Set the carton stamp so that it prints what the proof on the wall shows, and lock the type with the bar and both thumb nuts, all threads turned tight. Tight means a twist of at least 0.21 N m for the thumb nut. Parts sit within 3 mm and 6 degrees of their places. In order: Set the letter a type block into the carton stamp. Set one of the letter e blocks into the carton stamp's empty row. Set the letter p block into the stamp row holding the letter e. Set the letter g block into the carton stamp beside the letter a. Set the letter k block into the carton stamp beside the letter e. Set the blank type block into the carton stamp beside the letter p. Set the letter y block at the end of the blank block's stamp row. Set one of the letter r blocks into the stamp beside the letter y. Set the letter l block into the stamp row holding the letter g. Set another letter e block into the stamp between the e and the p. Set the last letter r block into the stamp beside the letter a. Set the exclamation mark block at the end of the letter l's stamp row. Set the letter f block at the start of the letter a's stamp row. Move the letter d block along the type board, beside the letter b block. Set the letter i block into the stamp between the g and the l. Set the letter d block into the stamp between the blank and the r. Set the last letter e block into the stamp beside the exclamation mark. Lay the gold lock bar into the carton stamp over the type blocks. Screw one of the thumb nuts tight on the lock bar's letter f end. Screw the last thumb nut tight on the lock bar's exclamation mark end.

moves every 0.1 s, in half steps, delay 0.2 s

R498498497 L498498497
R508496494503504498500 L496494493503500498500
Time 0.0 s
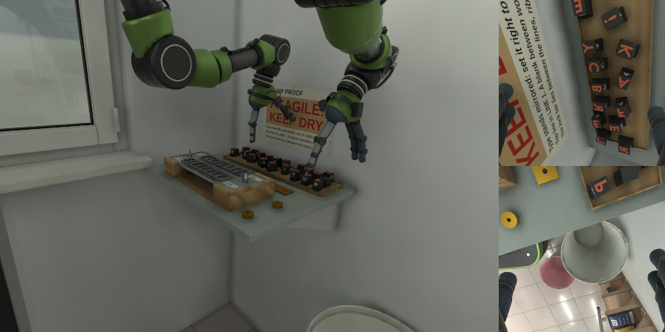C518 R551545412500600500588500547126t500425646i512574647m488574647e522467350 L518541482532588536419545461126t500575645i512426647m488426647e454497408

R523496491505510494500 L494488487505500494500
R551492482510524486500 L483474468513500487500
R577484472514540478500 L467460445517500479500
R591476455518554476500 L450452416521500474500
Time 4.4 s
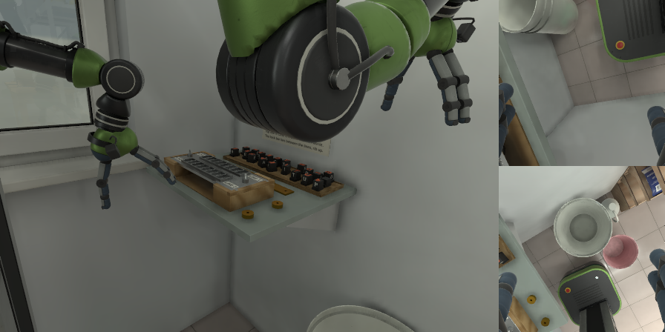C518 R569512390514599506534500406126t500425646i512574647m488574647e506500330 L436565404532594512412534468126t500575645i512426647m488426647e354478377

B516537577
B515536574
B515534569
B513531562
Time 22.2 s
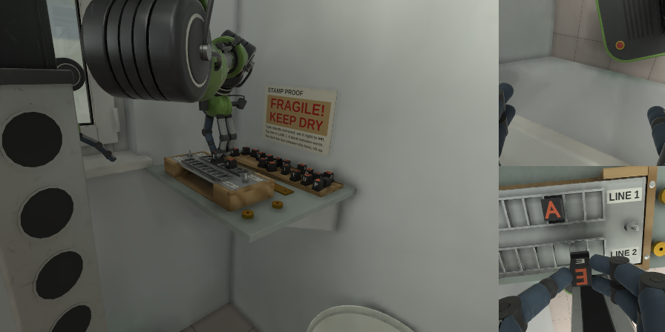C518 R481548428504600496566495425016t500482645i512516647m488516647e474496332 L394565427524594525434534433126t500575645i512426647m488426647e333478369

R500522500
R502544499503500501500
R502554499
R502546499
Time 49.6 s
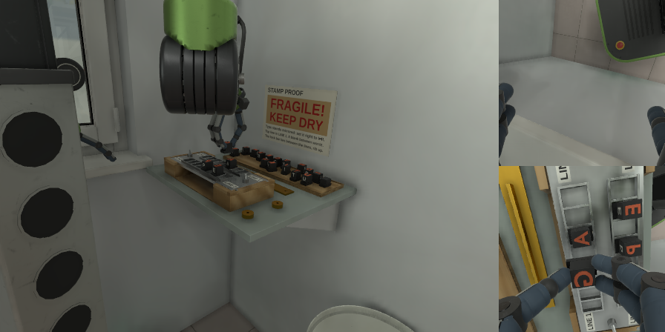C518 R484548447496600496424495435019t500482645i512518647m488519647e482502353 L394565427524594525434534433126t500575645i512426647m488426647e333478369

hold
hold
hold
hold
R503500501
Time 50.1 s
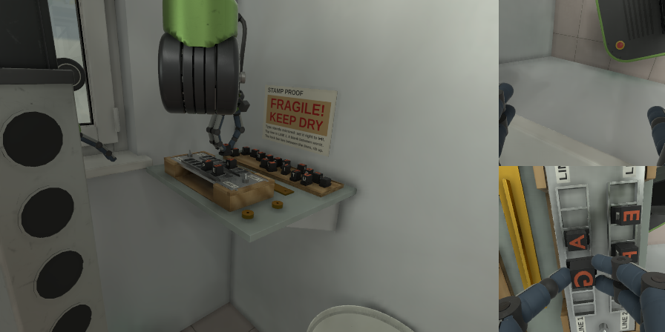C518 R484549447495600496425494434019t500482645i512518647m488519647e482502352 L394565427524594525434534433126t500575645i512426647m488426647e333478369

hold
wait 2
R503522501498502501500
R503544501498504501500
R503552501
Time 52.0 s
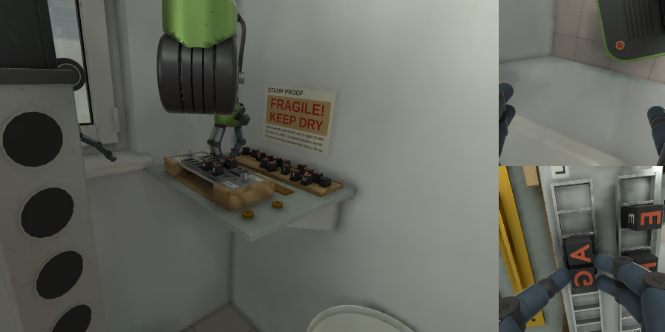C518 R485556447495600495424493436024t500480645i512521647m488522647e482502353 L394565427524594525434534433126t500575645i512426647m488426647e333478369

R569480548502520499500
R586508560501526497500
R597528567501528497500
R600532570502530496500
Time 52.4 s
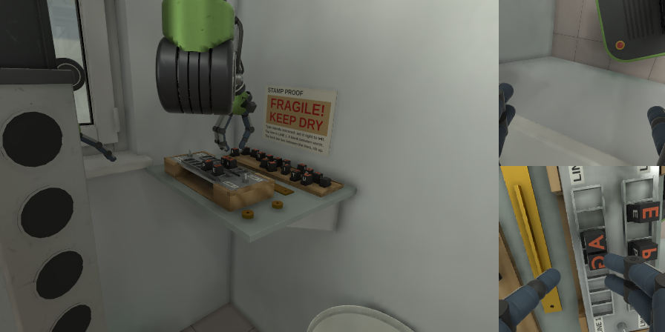C518 R493549453494600496419493442044t500469646i512530647m488530647e480503361 L394565427524594525434534433126t500575645i512426647m488426647e333478369

R599534568502530496500
R595532566502528496500
R580526554502524496500
R561518541502518496500
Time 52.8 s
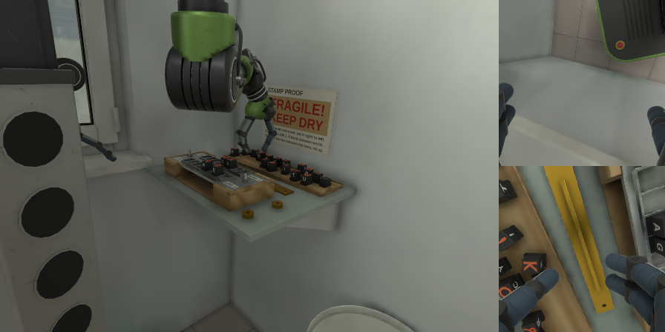C518 R510555465495600497410495458045t500468645i512531646m488531647e482503376 L394565427524594525434534433126t500575645i512426647m488426647e333478369

R535510522
hold
hold
R501498497500500500500
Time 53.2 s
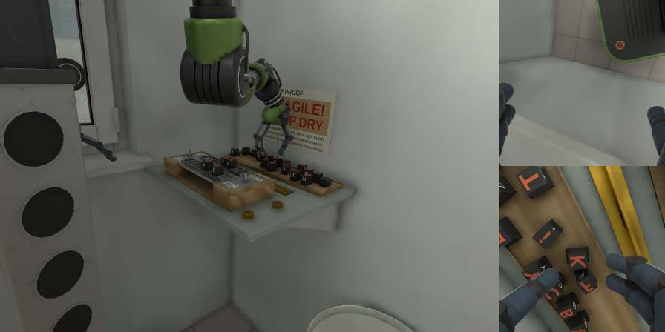C518 R520558473496600499406496467045t500468645i512531646m488531647e484502384 L394565428524594525434534433126t500575645i512426647m488426647e333478369

hold
hold
R499518498t500504500i500496500m500495500
R499538498t500505500i500495500
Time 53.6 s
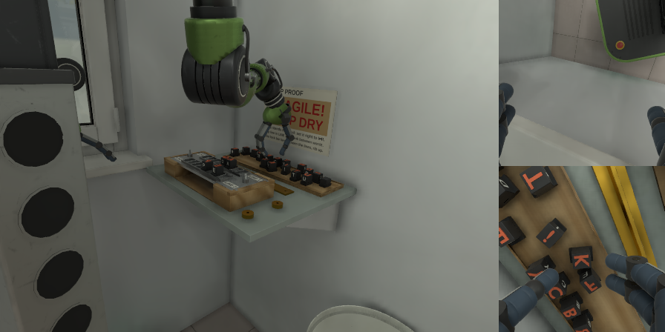C518 R520558472496600498406496467045t500468645i512531646m488531647e485502384 L394565427524594525434534433126t500575645i512426647m488426647e333478369

R499550498t500505500m500495500
R499548498t500505500i500495500m500495500
R499532498t500505500i500495500m500495500
Rt500505500i500495500m500495500
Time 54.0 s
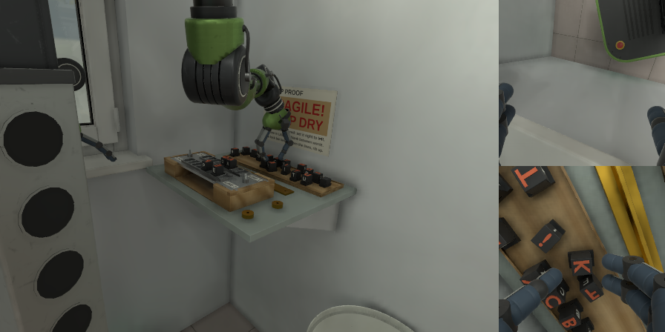C518 R520565472496600498406496467036t500473645i512527646m488526647e485502384 L394565427524594525434534433126t500575645i512426647m488426647e333478369

Rt500505500i500495500m500495500
Rt500505500i500495500m500495500
Rt500505500i500495500m500495500
Rt500505500i500495500m500495500
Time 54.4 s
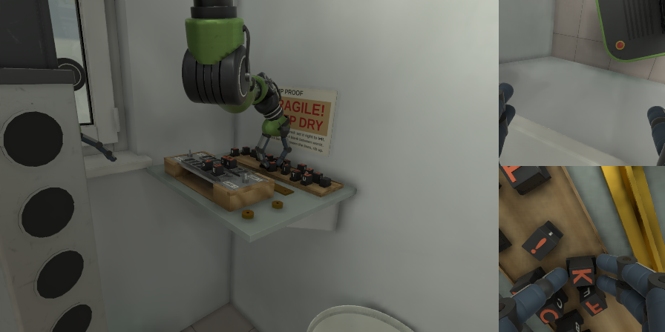C518 R520568472496600498406496467025t500479645i512521646m488520647e485502384 L394565427524594525434534433126t500575645i512426647m488426647e333478369

Rt500500499i500495500m500499500
R502492499t500503499i500498500m500497499
R502474499t500505498i500498499m500496498
R499452498
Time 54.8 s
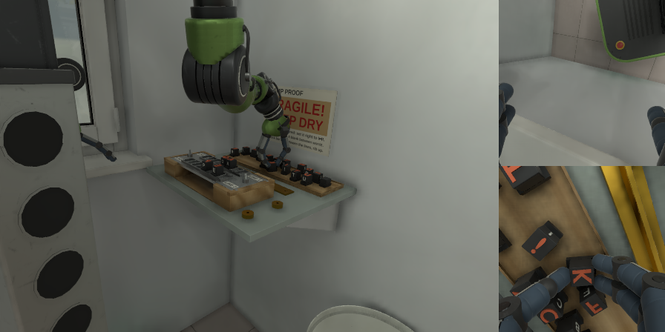C518 R520568472496600498406496467020t500480646i512518647m488518647e485502384 L394565427524594525434534433126t500575645i512426647m488426647e333478369

R496422493i500497499
R488402482500498500500i500497499m500496499
R471406457500490500500
R451428432498484501500
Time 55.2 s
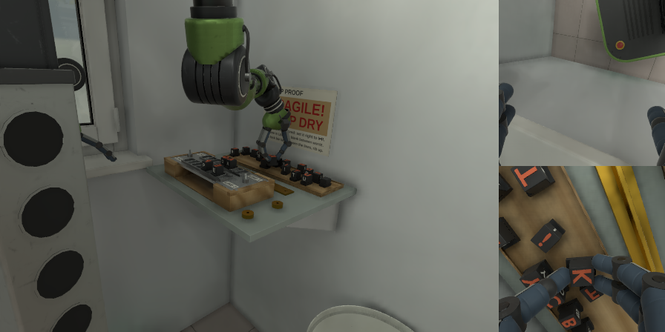C518 R520558472497600499406496467019t500481645i512518647m488518647e484502383 L394565428524594525434534433126t500575645i512426647m488426647e333478369

R437458410498480501500
R429480399499478503500
R425494394499476503500
R425498394499476503500
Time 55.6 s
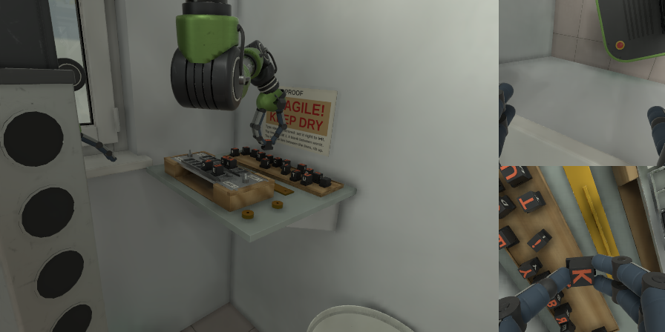C518 R511547460497600498409496458019t500481645i512518647m488518647e481503368 L394565428524594525434534433126t500575645i512426647m488426647e333478369

R425498396498476501500
R425498396498476501500
R426498398498478501500
R431502402499478503500
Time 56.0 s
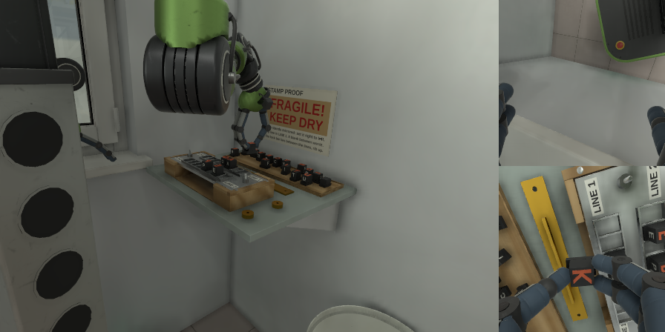C518 R500546444496600498415496447019t500481645i512518647m488518647e479502351 L394565427524594525434534433126t500575645i512426647m488426647e333478369

R446512421499482503500
R462520444499488503500
R480518470498494501500
hold
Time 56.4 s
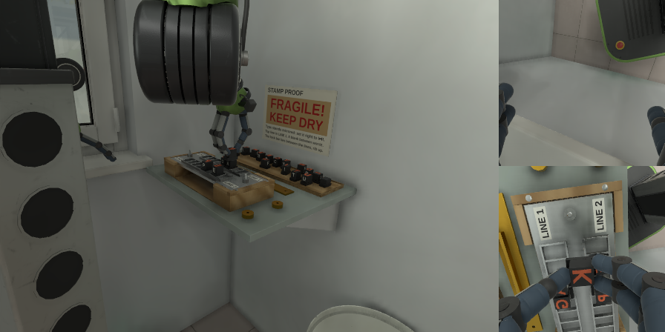C518 R487547426496600497424495436019t500481645i512518647m488518647e485495330 L394565427524594525434534433126t500575645i512426647m488426647e333478369

hold
hold
hold
R500522500500498500500
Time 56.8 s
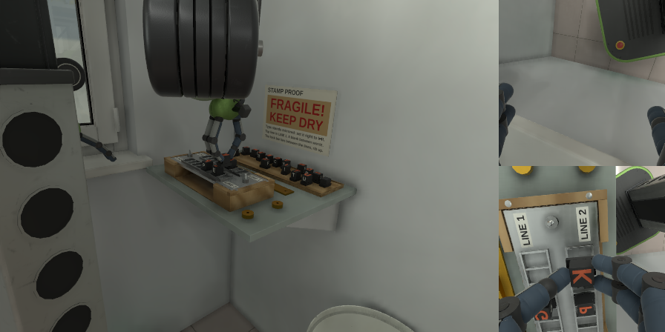C518 R485549423496600496425495434019t500481645i512518647m488518647e487494329 L394565427524594525434534433126t500575645i512426647m488426647e333478369

R500542500500496500500
R500552500500494500500
R500544500
R500528500
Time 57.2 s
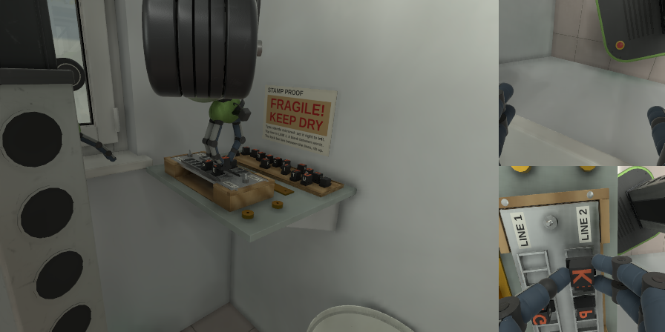C518 R485553423496600496426494433019t500481645i512518647m488518647e486494329 L394565427524594525434534433126t500575645i512426647m488426647e333478369

hold
hold
hold
Rt500503499m500497499
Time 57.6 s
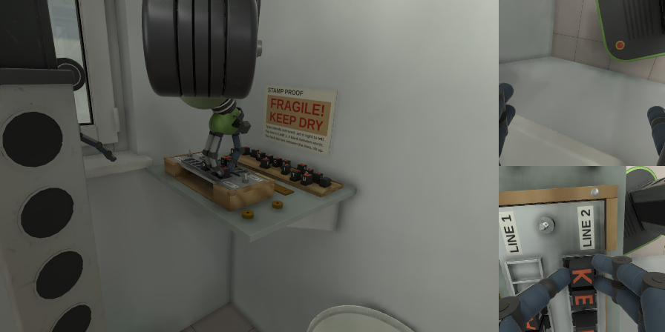C518 R485558423496600496427494432019t500481645i512518647m488518647e486494329 L394565427524594525434534433126t500575645i512426647m488426647e333478369

R501502502t500501500i500499500m500499500
R501500502t500499500i500501500m500501500
R500494500t500498500i500502500m500502500
R500474500t500496500i500504500m500504500
R506454501t500495500i500505500m500505500
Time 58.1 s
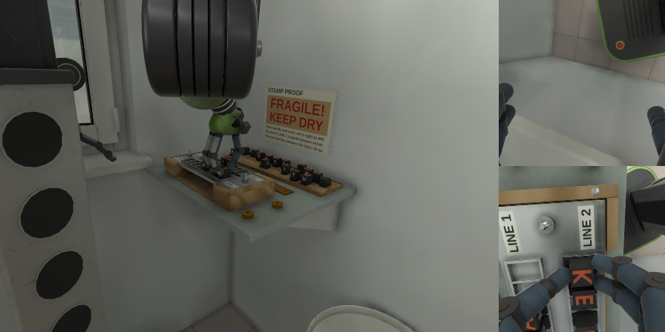C518 R485558423496600496427495432021t500480646i512519647m488519647e486494329 L394565427524594525434534433126t500575645i512426647m488426647e333478369

R533446509500502500500t500489500i500511500m500512500
R566454518m500510500
R597478529500506500500
R617502534
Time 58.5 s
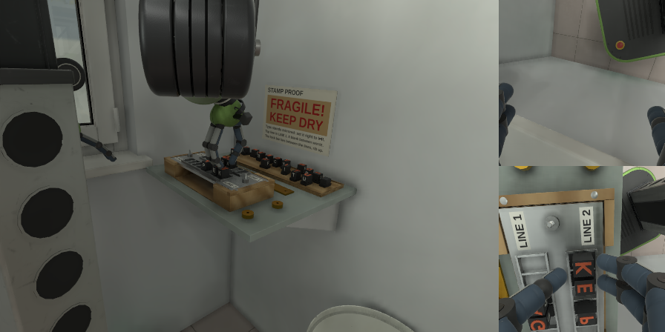C518 R488550424496600496426494433036t500473646i512526647m488526647e482495329 L394565427524594525434534433126t500575645i512426647m488426647e333478369

R630518538501506497500
R634524537501506497500
R634526537501508497500
R634526537502508499500
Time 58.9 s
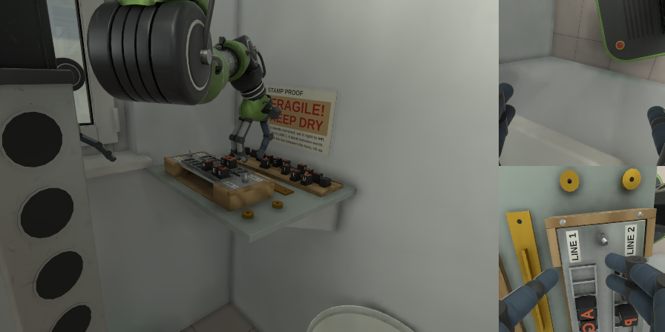C518 R508550430496600496424494435045t500468646i512531647m488531647e471499341 L394565427524594525434534433126t500575645i512426647m488426647e333478369

R634524537502506499500
R634524537501506497500
R633524536501506497500
R627524534501506497500
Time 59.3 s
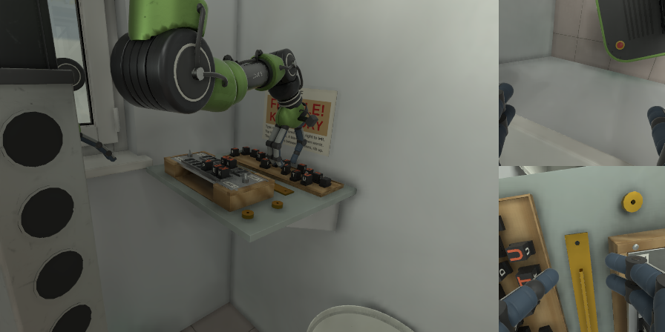C518 R531555437496600497422495438046t500468646i512531647m488531647e473502358 L394565427524594525434534433126t500575645i512426647m488426647e333478369

R608518528502506499500
R582514522
R549508512
R521502505
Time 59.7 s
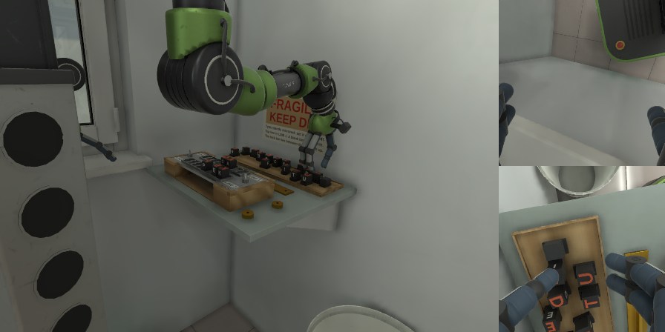C518 R552559443496600497419495441046t500468646i512531647m488531647e483503371 L394565427524594525434534433126t500575645i512426647m488426647e333478369

hold
hold
hold
hold
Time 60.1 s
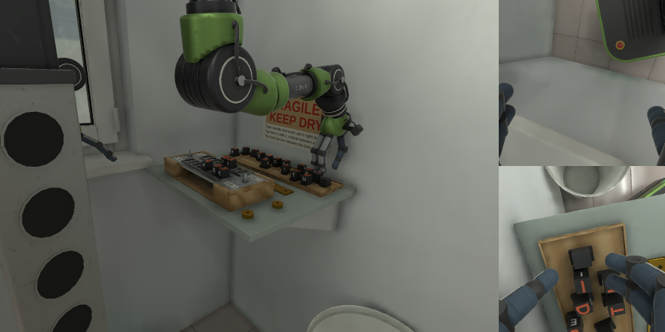C518 R557560444496600498419495441046t500468646i512531647m488531647e485503373 L394565427524594525434534433126t500575645i512426647m488426647e333478369

hold
R499518498t500505500i500494500m500494500
R499538498
R499550498t500505500m500494500
R499548498t500505500i500494500m500494500
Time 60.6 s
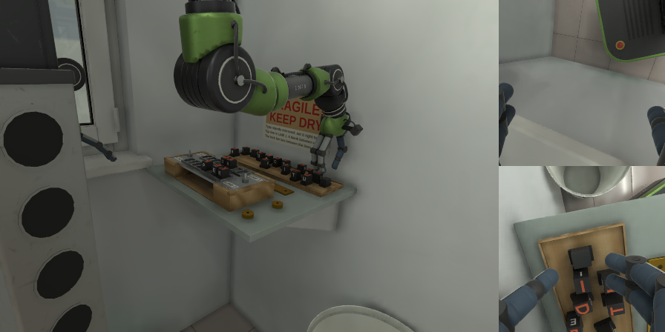C518 R556561444496600498419496441041t500470646i512529647m488529647e485503373 L394565427524594525434534433126t500575645i512426647m488426647e333478369

R499532498t500505500i500494500m500494500
R499516498t500505500i500494500m500494500
Rt500505500i500494500m500494500
Rt500505500i500494500m500494500
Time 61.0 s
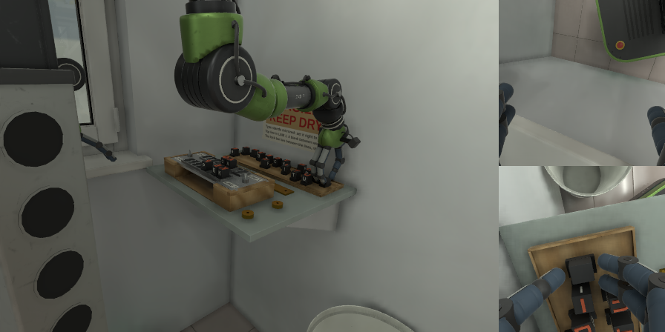C518 R556569444496600498419496441028t500476645i512522647m488522647e485503373 L394565427524594525434534433126t500575645i512426647m488426647e333478369

Rt500505500i500494500m500494500
Rt500501500i500494500m500499500
R499498498t500503499i500498499m500497499
R500492500t500505498i500497498m500495498
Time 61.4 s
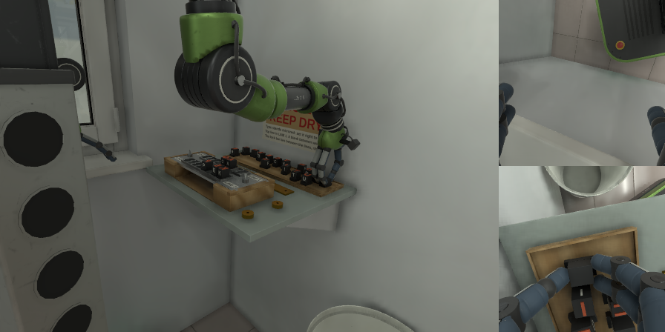C518 R556569444496600498419496441020t500480646i512517647m488517647e485503373 L394565427524594525434534433126t500575645i512426647m488426647e333478369

R500472500
R497448499t500506498i500496498m500495498
R490418500i500496499
R474398498
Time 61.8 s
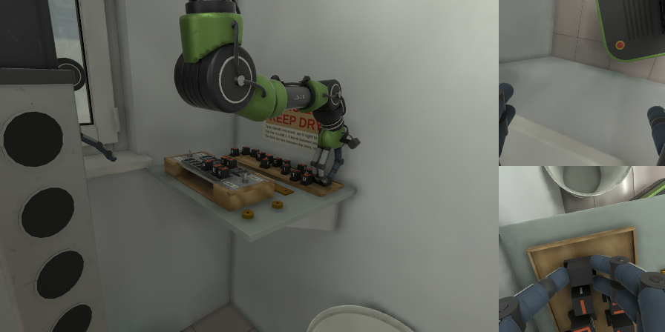C518 R556566444496600498419496441019t500480645i512516647m488517647e485503373 L394565427524594525434534433126t500575645i512426647m488426647e333478369

R443406498
R408432497500498500500
R381464496498496501500
R370484497
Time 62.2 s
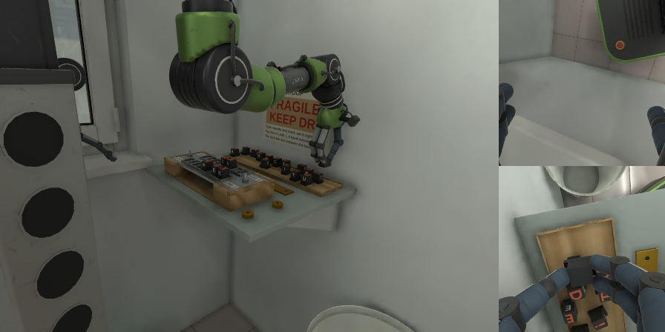C518 R550551444497600498419496441019t500481645i512516647m488517647e481503369 L394565427524594525434534433126t500575645i512426647m488426647e333478369

R367494496498496501500
R368498498
R368500498499496503500
R368500498499494503500
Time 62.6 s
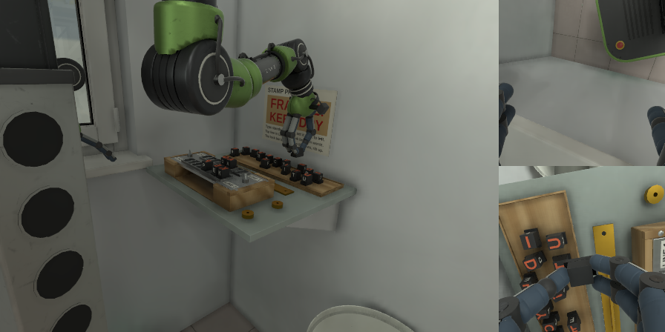C518 R528547443497600497420496439019t500481645i512516647m488517647e475502357 L394565427524594525434534433126t500575645i512426647m488426647e333478369

R367500496
R367498496501496502500
R365498497501496502500
R366500499499496503500
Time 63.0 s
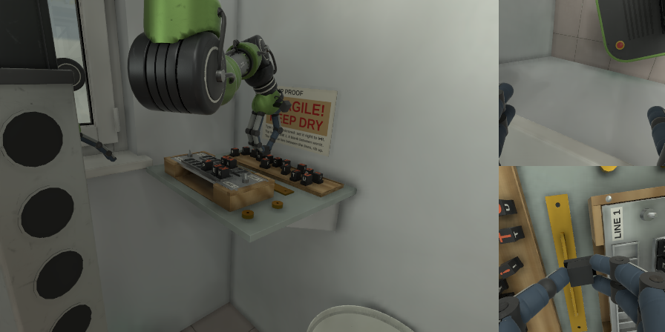C518 R505547443497600497422496437019t500481645i512516647m488517647e478501349 L394565427524594525434534433126t500575645i512426647m488426647e333478369

R368500498499496503500
R374502499499496503500
R398512499499496503500
R425520500
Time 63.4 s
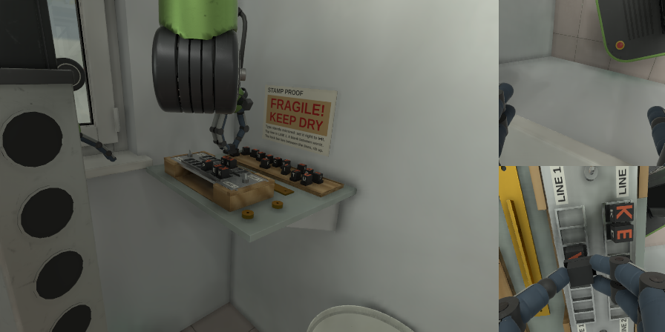C518 R484547442497600497424496436019t500481645i512516647m488517647e483501348 L394565427524594525434534433126t500575645i512426647m488426647e333478369

R460518501
R481510501
hold
hold
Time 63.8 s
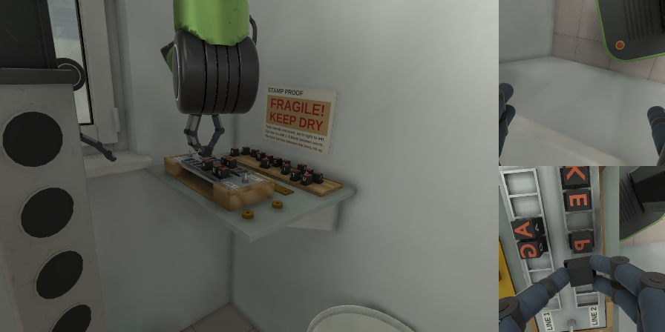C518 R469550442497600497425495434019t500481645i512516647m488517647e487502352 L394565427524594525434534433126t500575645i512426647m488426647e333478369

R502500499
R502504499
R500522500500506500500
R498542501499512498500
R498550501499512498500
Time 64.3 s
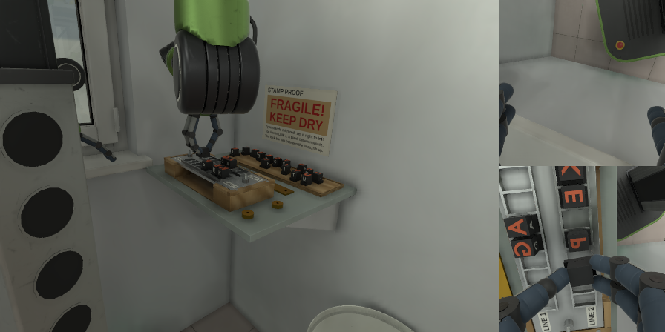C518 R469550442496600497425495435019t500481645i512516647m488517647e487502352 L394565427524594525434534433126t500575645i512426647m488426647e333478369

R500544500499508498500
R499528498
hold
hold
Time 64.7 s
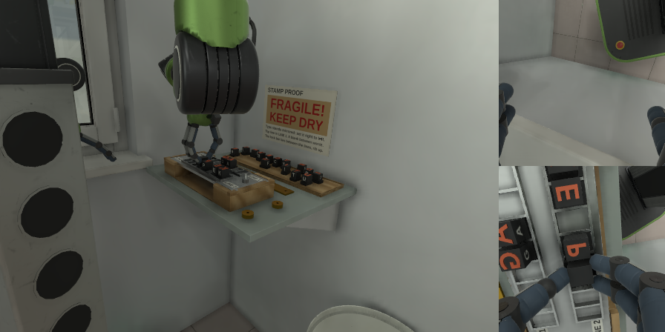C518 R468558442497600496421495439019t500481645i512516647m488517647e487502353 L394565427524594525434534433126t500575645i512426647m488426647e333478369

hold
R502500499t500504499i500497499m500496499
Rt500501500i500499500m500499500
Rt500499500i500501500m500501500
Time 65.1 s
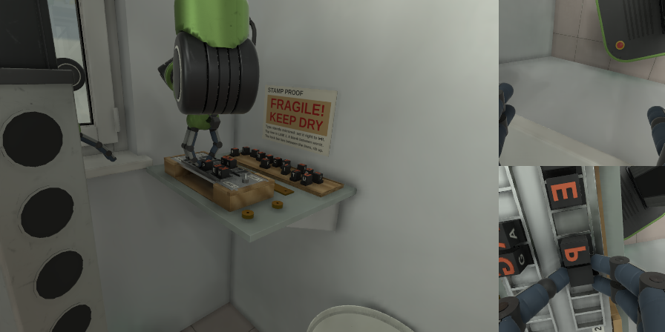C518 R468559442497600496420495440019t500481645i512516647m488517647e487502353 L394565427524594525434534433126t500575645i512426647m488426647e333478369

R500494500t500498500i500502500m500502500
R500474500t500497500i500504500m500503500
R504454502t500496500i500505500m500504500
R527446515503500498500t500488500i500513500m500513500
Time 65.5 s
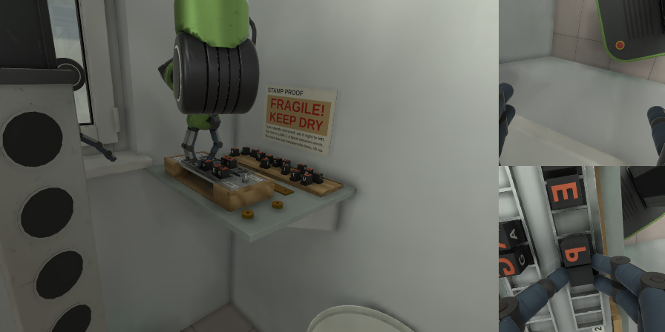C518 R468558442497600496421495440022t500479646i512518647m488518647e487502353 L394565427524594525434534433126t500575645i512426647m488426647e333478369

R557452531505498494500t500491500
R587474550508496490500
R604498560509496489500
R614514565509496489500
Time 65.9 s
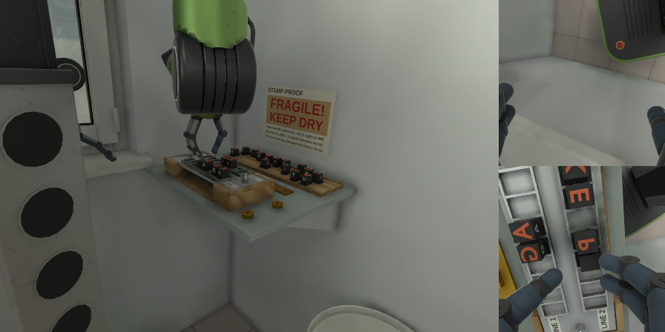C518 R474550445499600498421498439043t500469646i512529647m488529647e485502354 L394565427524594525434534433126t500575645i512426647m488426647e333478369

R618522567511494488500
R618522567511494488500
R618522567512494485500
R618522567512494485500
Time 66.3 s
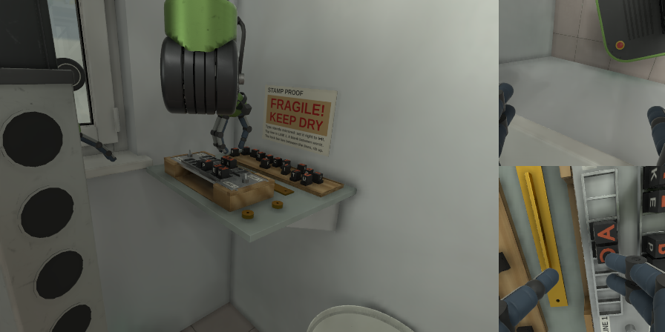C518 R494552457505600504423506437046t500468646i512531647m488532647e481503359 L394565427524594525434534433126t500575645i512426647m488426647e333478369

R618522567511494488500
R615522567511496488500
R611520565511496488500
R596518556509496489500
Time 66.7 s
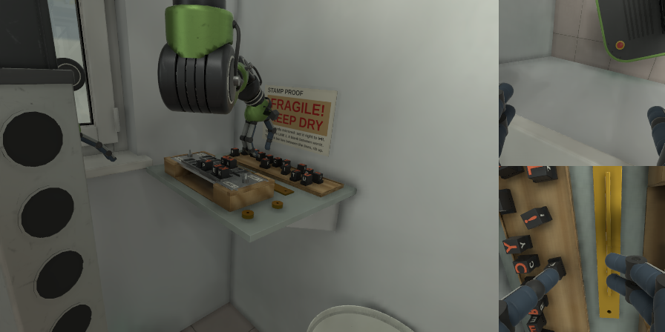C518 R514556469511599510426515435046t500468646i512531647m488532647e481503368 L394565427524594525434534433126t500575645i512426647m488426647e333478369

R574514542509496492500
R545508523
R520504508
hold
